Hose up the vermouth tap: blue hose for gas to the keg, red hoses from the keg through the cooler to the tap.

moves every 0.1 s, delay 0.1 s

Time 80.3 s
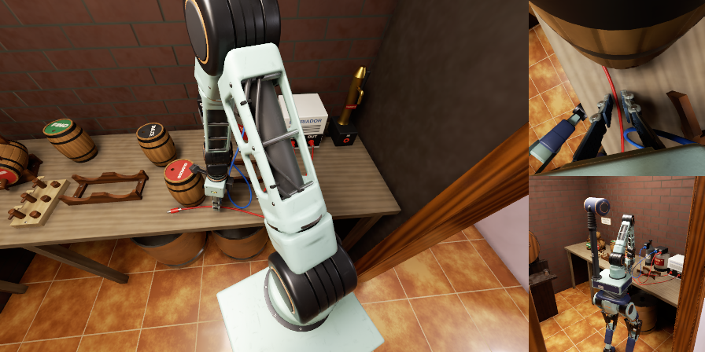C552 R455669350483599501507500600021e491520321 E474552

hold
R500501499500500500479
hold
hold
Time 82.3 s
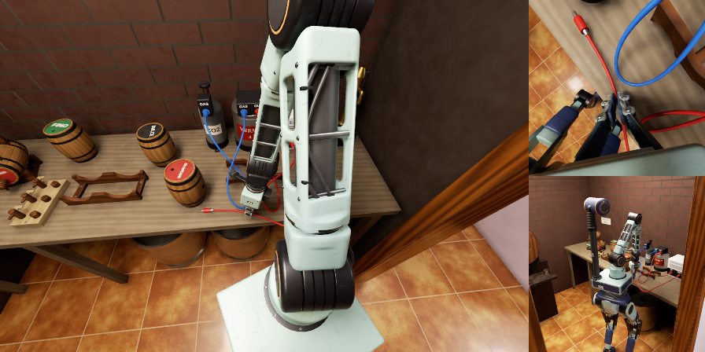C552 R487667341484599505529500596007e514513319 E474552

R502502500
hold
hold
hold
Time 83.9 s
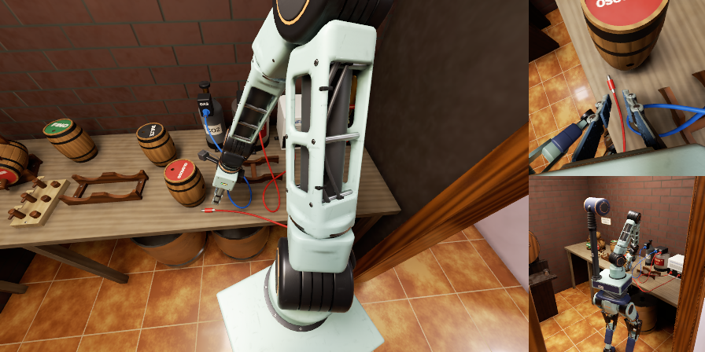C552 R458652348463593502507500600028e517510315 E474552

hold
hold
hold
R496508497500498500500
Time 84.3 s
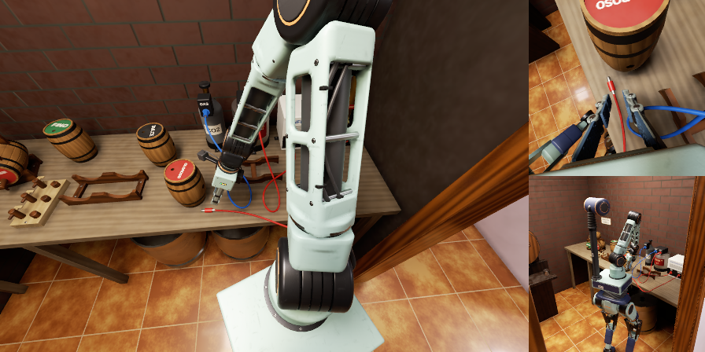C552 R458652348463593502508500600028e517511316 E474552

R491517494500497500500
R488523494500495500500
R488524496501495500500
R489523497501496500500
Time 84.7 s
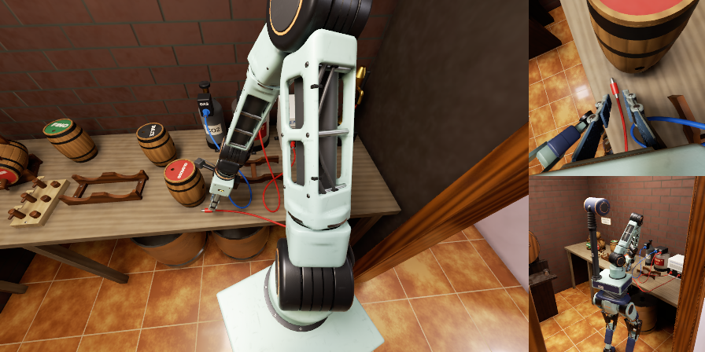C552 R454660346463593500502500600028e515515323 E474552

R491522498
R493517499500499500500
R495512500
R497506500
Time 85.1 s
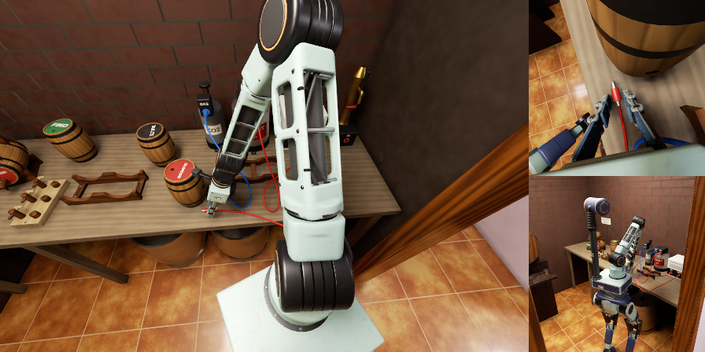C552 R450668345463593499499500600028e512523332 E474552

hold
R499502500500500500472
hold
hold
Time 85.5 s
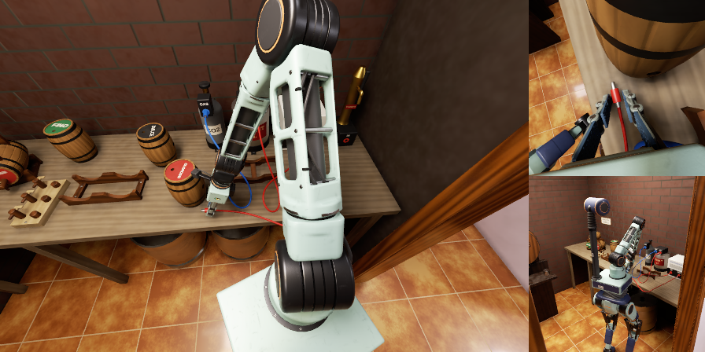C552 R449669345463593500499499600024e511524333 E474552

hold
R500501499
hold
hold
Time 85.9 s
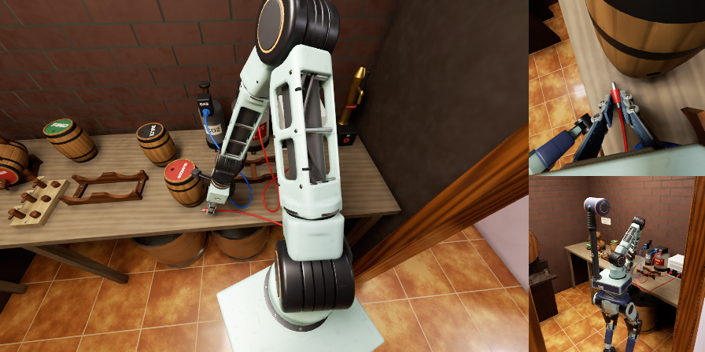C552 R449669345463593500499499600017e511524333 E474552

hold
R504487497499501500500
R508471495499502500500
R511454496500505500500
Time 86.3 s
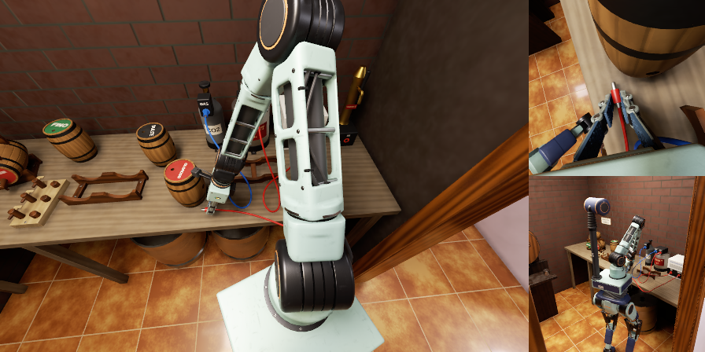C552 R451665344463593500500500600017e512523331 E474552

R513445498500506500500
R515439501500507500500
R517440504499507500500
R520440507499507500500
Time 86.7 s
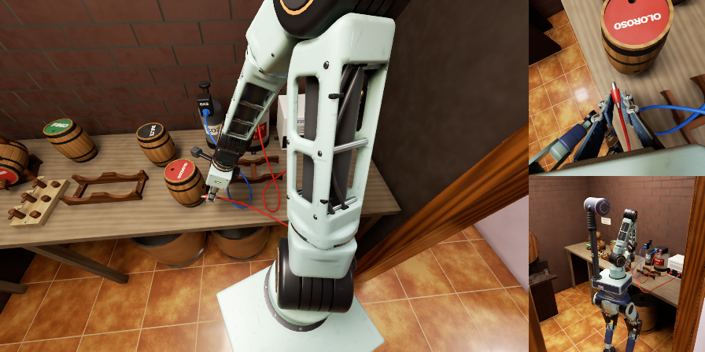C552 R457641344463593504509499600017e516506307 E474552

R524442511500506500500
R529445514500505500500
R533448517499505501500
R538455520499504501500
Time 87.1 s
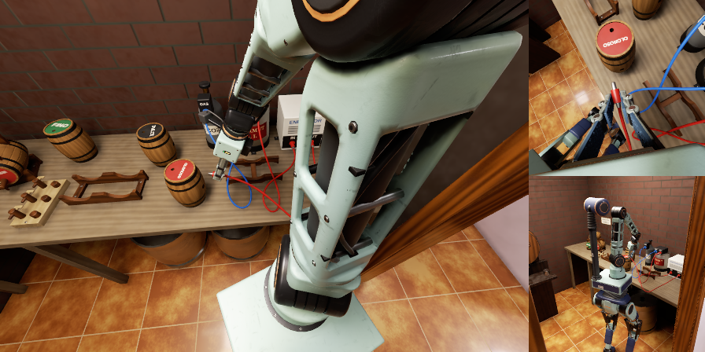C552 R468616349463593508518499598017e516499279 E474552

R544461523500503500500
R549469526500502500500
R553477528500502500500
R555487529499502500500
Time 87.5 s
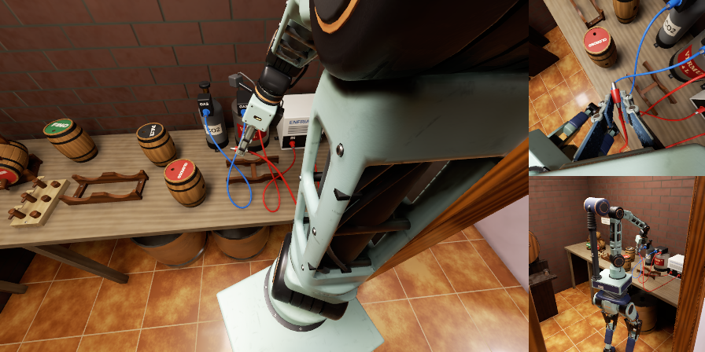C552 R487600359462592509522500598017e516498273 E474552

R558494529500502499500
R558503529500503500500
R557509528500504500500
R556514529501505500500
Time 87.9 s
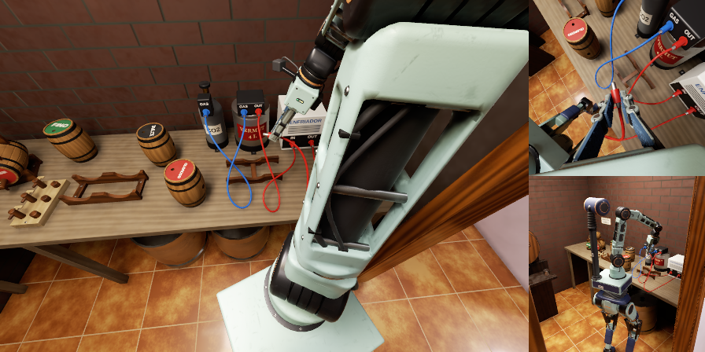C552 R512599372462592509526501597017e522499284 E474552

R555518528501506499500
R554522526501509499500
R552525526501511499500
R551528526501513500500
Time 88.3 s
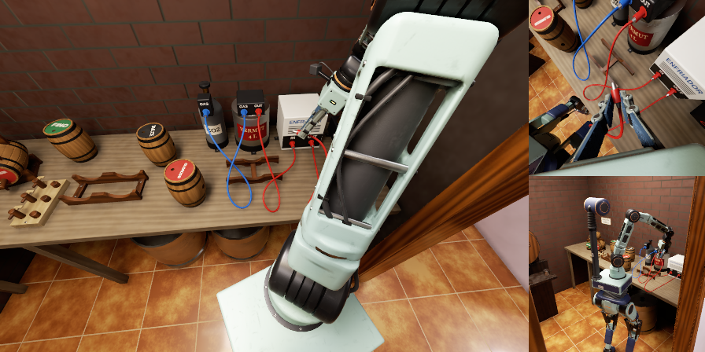C552 R536608383463592514536501593017e533504298 E474552

R551530526500515500500
R550533525500518499500
R548534525501521499500
R547536525501524499500
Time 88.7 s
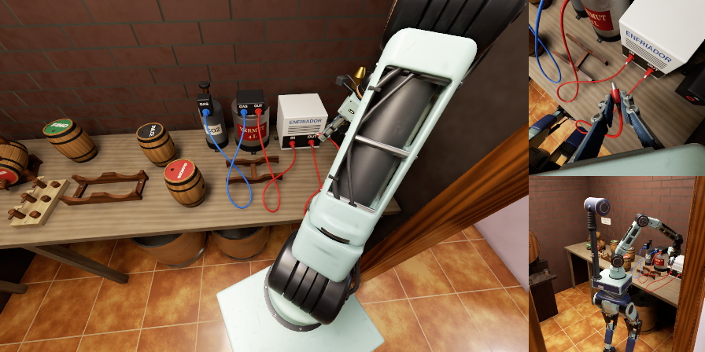C552 R558621394467592521557501582017e544512311 E474552

R547537525501526499500
R545539525501527499500
R544539525501528499500
R542539525501528499500
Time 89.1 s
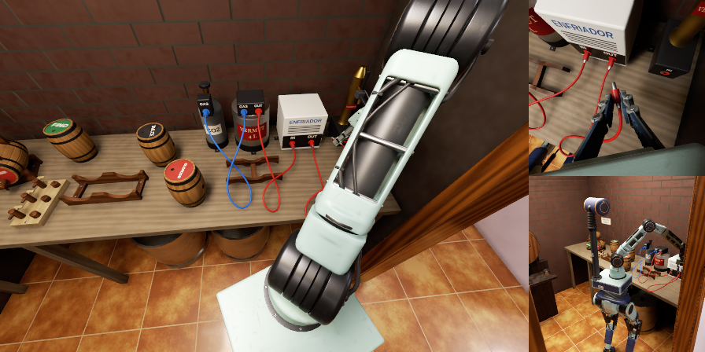C552 R578638405477592532583501556017e553522321 E474552

R540539525501528499500
R536538524501525499500
R530534523501521499500
R520525520501515500500
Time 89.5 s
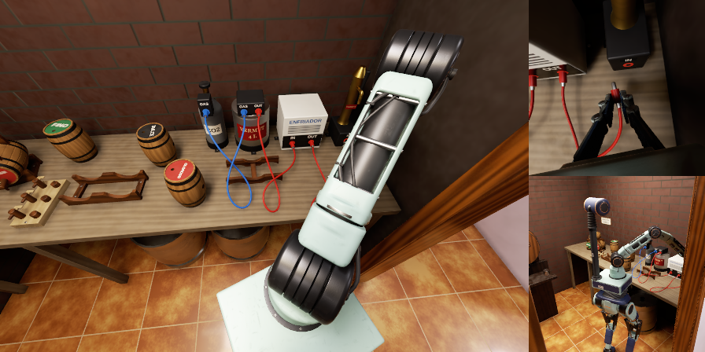C552 R595655414491592538598500521017e558535331 E474552

R512516517501509500500
R505507510
R501502504500501499500
hold
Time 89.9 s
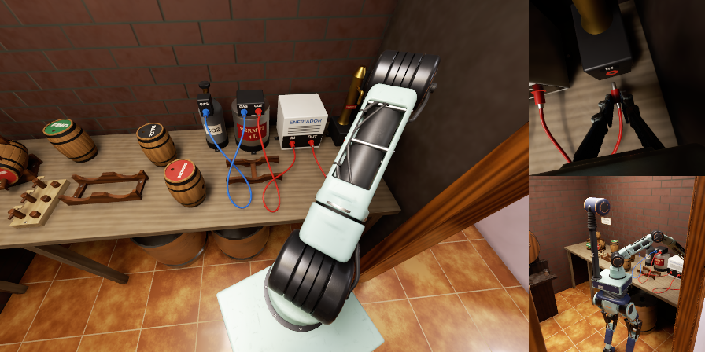C552 R600661420496592540600500510017e560544337 E474552

hold
hold
R501501504
R501503509
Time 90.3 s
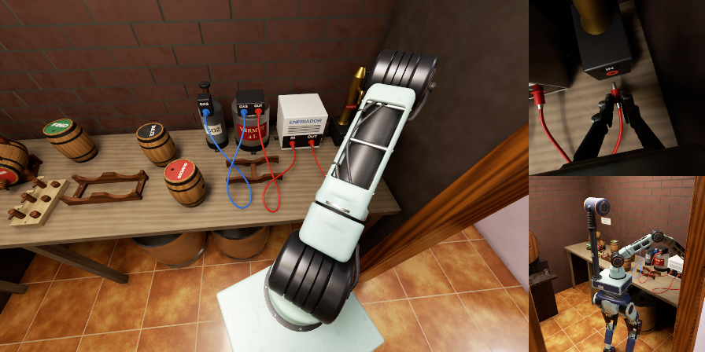C552 R600661420496592540600500510017e559544337 E474552

R501503512
R500502512500501501500
R500500511
R500500510
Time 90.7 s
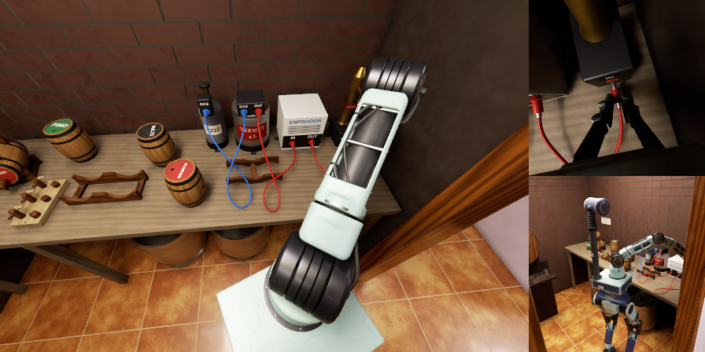C552 R601662425496592539600501509017e559548340 E474552

R499500509
R498500513
R497499518503500499500
R497498520504500499500
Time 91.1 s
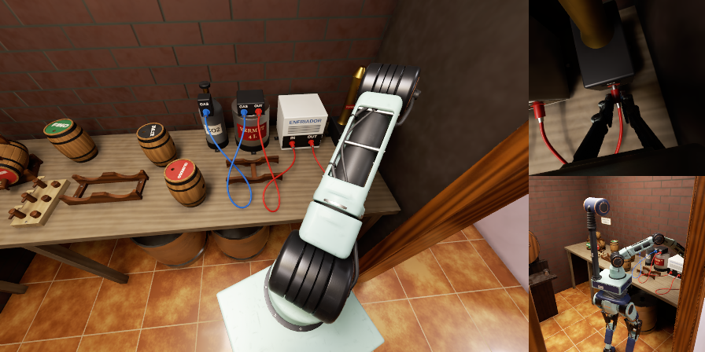C552 R600662428495592538600501509017e559551342 E474552

R495497523506500500500
R494495528508500500500
R494496526
R495496522505500500500
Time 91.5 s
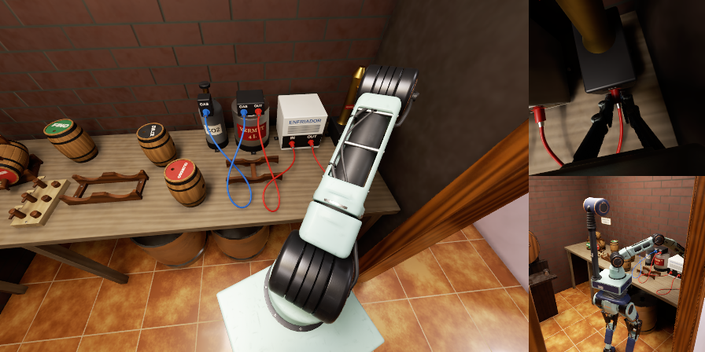C552 R600662431495591540600501509017e559552343 E474552

R497498515503500500500
R499500508501500500500
R500501504500500499500
R501502501500500499500
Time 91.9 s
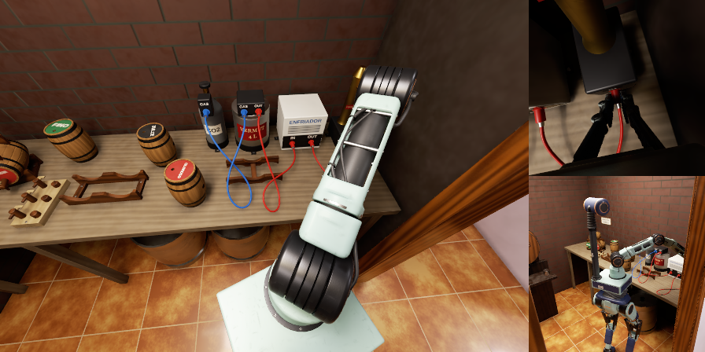C552 R600661430496592539600501510017e558552343 E474552

R501502500500500500500
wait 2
R501502499
R501502497
hold
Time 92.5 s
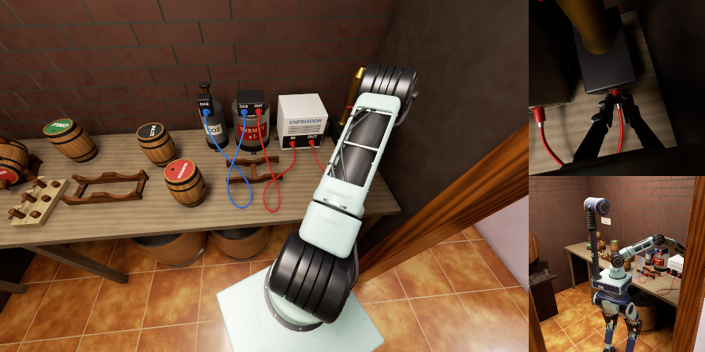C552 R600661430496592539600500510017e558551342 E474552

hold
R500500500500500500500
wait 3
R500500499500500500512
hold
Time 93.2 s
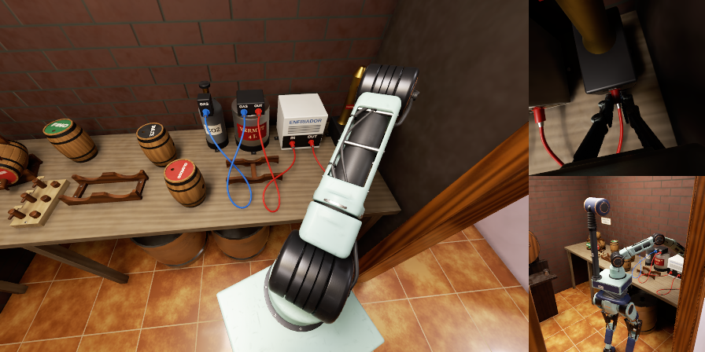C552 R600662430496592540600500510017e558551342 E474552

hold
R500500501
R500499500
R501490495499501500500
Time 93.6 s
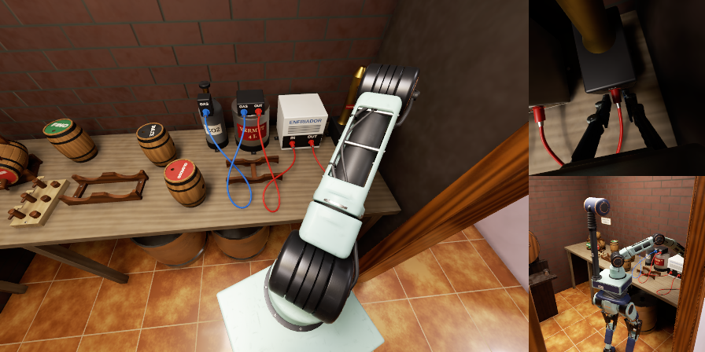C552 R600662430496592540600500510029e558551342 E474552

R502478488
R503464481
R503454474
R503450472
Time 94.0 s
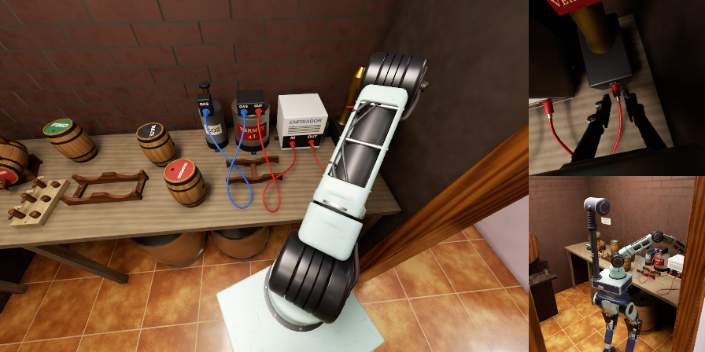C552 R601653425496592539600500509029e557543338 E474552

R502450471
R503450470
R503450469
R503452471499499500500
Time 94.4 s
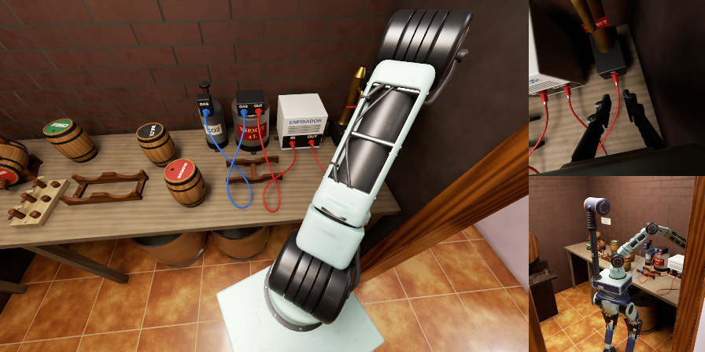C552 R602631412497592539600500509029e553526326 E474552

R502458475
R502467480
R502476485
R501487492
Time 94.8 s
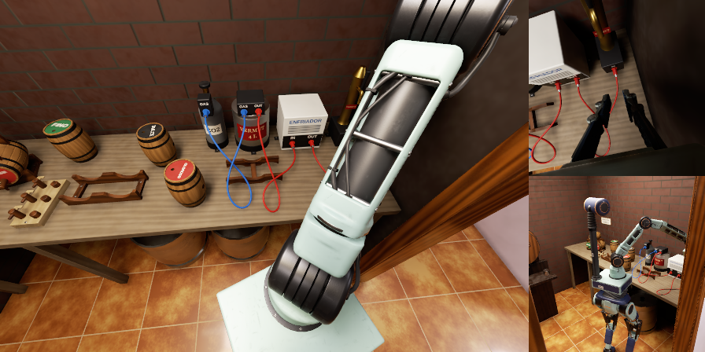C552 R603612401497592539600500509029e548516315 E474552

hold
R500500500
hold
hold
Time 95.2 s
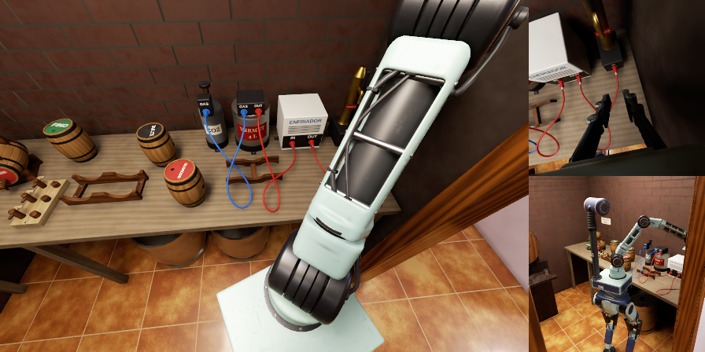C552 R603609399496592539600500509029e548515313 E474552

hold
hold
hold
hold
